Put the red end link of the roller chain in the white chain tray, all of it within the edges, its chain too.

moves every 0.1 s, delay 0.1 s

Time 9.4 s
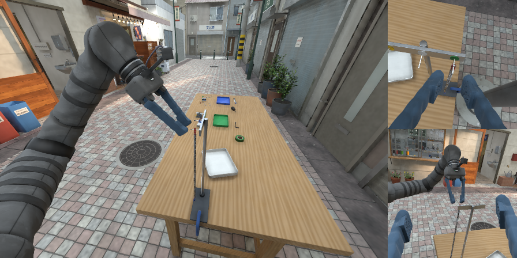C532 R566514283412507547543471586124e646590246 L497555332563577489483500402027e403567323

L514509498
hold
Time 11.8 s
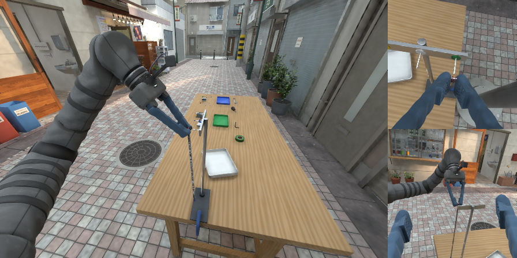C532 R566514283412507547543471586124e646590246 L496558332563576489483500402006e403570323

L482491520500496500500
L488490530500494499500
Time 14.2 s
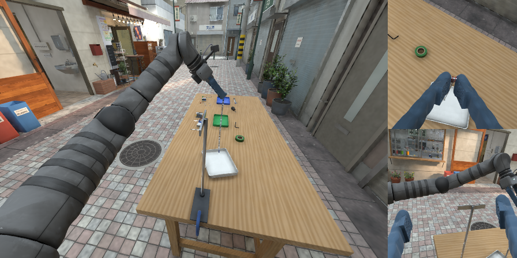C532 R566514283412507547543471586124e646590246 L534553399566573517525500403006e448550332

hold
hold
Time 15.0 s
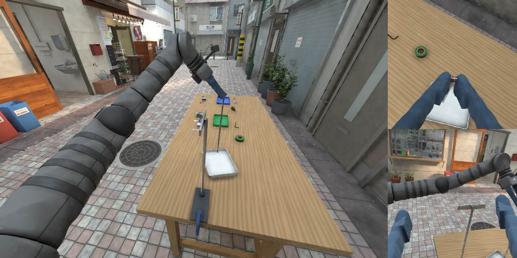C532 R566514283412507547543471586124e646590246 L534553399566573517525500403006e448550332

hold
hold
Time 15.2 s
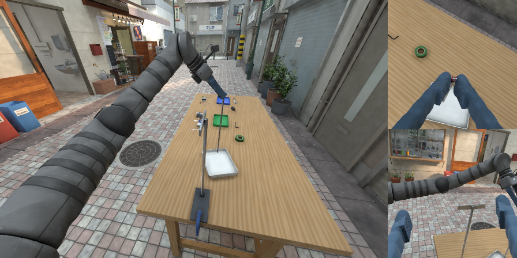C532 R566514283412507547543471586124e646590246 L534553399566573517525500403006e448550332

L500505500
L500513500
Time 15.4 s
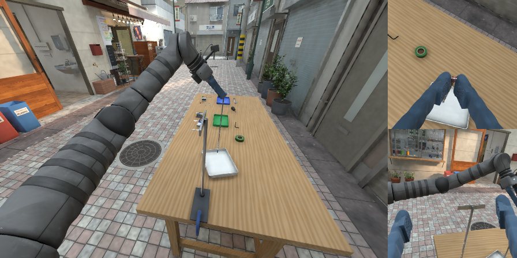C532 R566514283412507547543471586124e646590246 L534553399566573517525500403006e448550332

L500527500
L500540500
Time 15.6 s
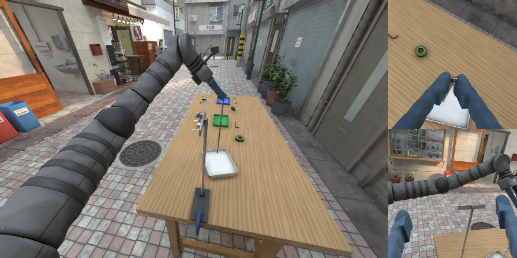C532 R566514283412507547543471586124e646590246 L534555399566573518525500403006e447551332

L500553500e489545501
L500561499500500499500
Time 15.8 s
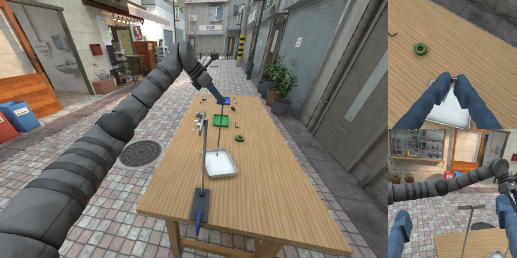C532 R566514283412507547543471586124e646590246 L534562399566573518526500403006e446555333

L501565499
L501567498
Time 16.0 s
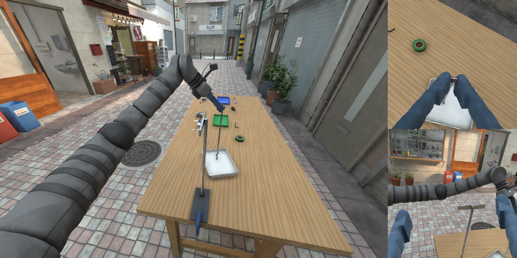C532 R566514283412507547543471586124e646590246 L534572399566573518526500403006e444563333

L500567498
L500567497
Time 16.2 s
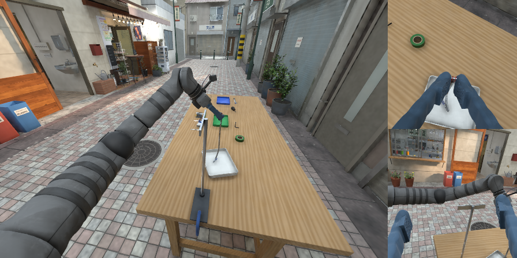C532 R566514283412507547543471586124e646590246 L535582399567572518526500403006e442571332

L501567496e494545490
L501567494e495545488
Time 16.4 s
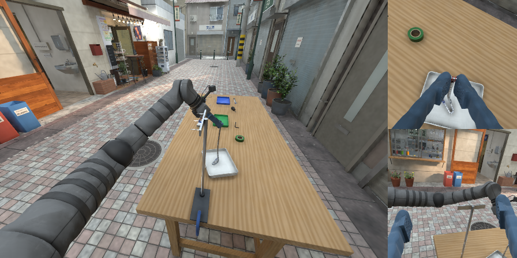C532 R566514283412507547543471586124e646590246 L535593398567572518526500403006e441578331

L501567493e496544486
L501567492
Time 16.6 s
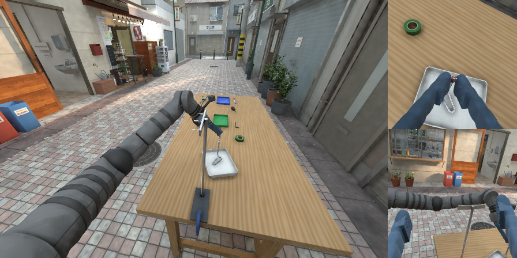C532 R566514283412507547543471586124e646590246 L535604398567572518525500403006e440585329

L502567489
L502566487
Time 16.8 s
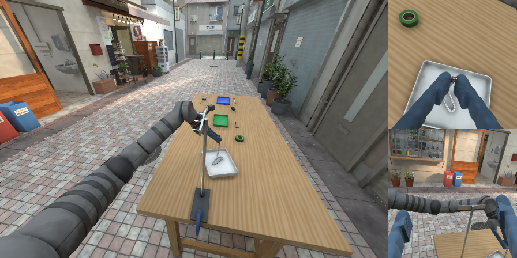C532 R566514283412507547543471586124e646590246 L535614396567572518526500403006e439592327

L503564484
L503561481e497538480
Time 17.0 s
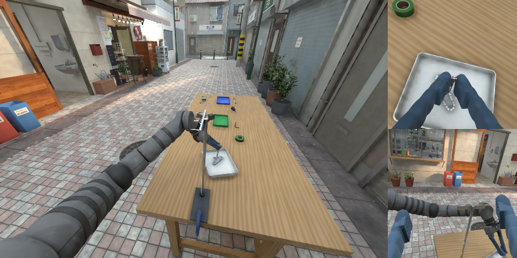C532 R566514283412507547543471586124e646590246 L535625394567572518525500403006e438599324

L504554480
L504546479
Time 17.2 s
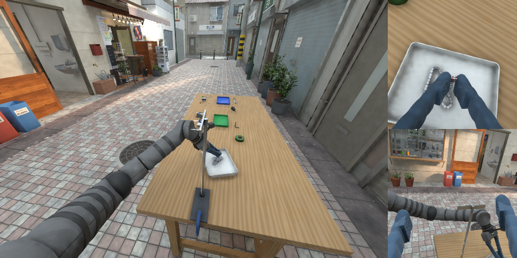C532 R566514283412507547543471586124e646590246 L536635391567572518526500403006e437604321

L503534483
L502524486
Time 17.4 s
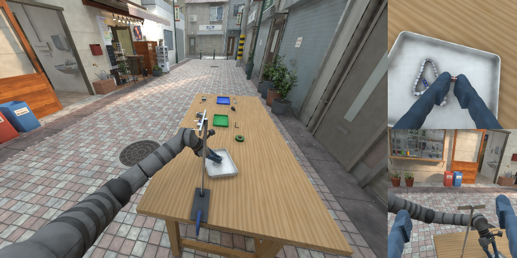C532 R566514283412507547543471586124e646590246 L537642388567572518526500403006e437610318

L501514492
hold
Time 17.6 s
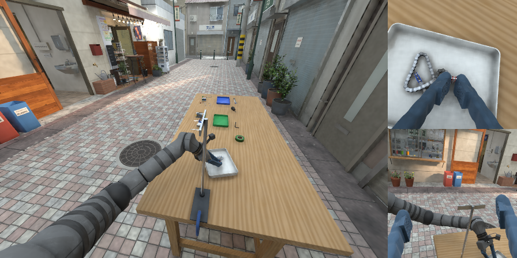C532 R566514283412507547543471586124e646590246 L537646386567572518526500403006e436613316

hold
hold
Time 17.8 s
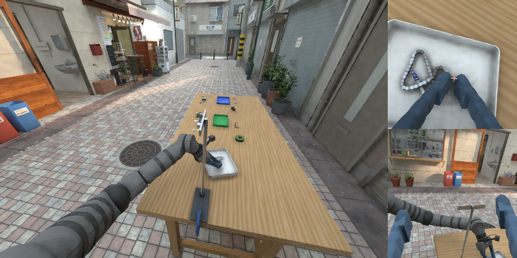C532 R566514283412507547543471586124e646590246 L537647385567572518526500403006e436614315

hold
L501500500500500500518
